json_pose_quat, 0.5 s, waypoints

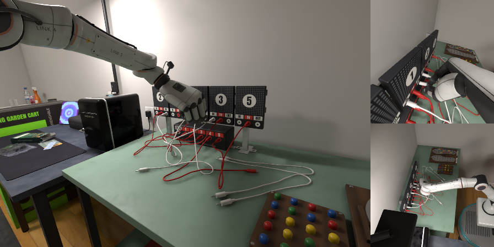R 805 -26 905, 42 0 -91, -1 -100 -1, 0, tips 35 59 175, 29 78 178, 9 62 104, -14 58 93, -30 56 83. Base. Camera 224 -402 1097, 77 58 -28, 59 -81 -6
{"arm": {"position": [0.805, -0.026, 0.905], "rotation": [0.002, -0.977, 0.004, -0.214], "gripper": 0.000, "thumb": [0.035, 0.059, 0.175], "index": [0.029, 0.078, 0.178], "middle": [0.009, 0.062, 0.104], "ring": [-0.014, 0.058, 0.093], "little": [-0.030, 0.056, 0.083]}, "base": [0.000, 0.000, 0.000]}

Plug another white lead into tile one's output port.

{"arm": {"position": [0.807, -0.027, 0.907], "rotation": [0.002, -0.976, 0.004, -0.216], "thumb": [0.029, 0.050, 0.178], "index": [0.030, 0.071, 0.177], "little": [-0.031, 0.056, 0.083]}, "base": [0.000, 0.000, -0.001]}
